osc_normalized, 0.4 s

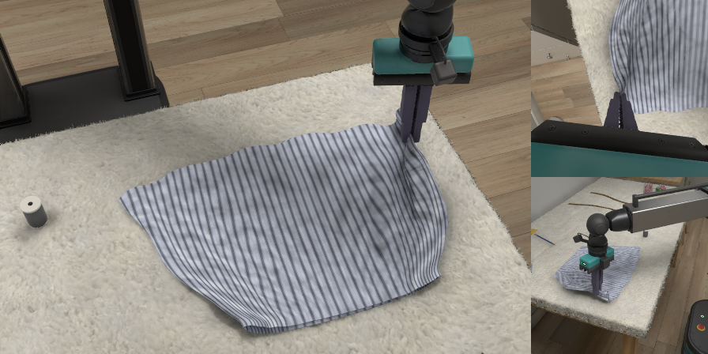R 658 531 44, 1 5 -100, -33 -94 -5, 3. Camera 1272 126 800, -61 17 -77, 29 96 -2

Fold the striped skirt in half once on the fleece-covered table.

[-0.002, -0.166, 0.082, 0.143, -0.033, 0.152, 1.00]
